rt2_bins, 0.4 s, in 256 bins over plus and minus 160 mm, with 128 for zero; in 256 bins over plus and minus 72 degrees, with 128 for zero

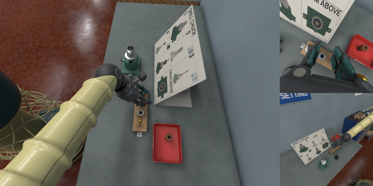R 791 -101 100, 52 2 -85, 4 -100 1, 41. Camera 729 -356 668, 8 44 -89, 99 -15 1

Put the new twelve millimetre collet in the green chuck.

0 126 133 121 128 128 128 161
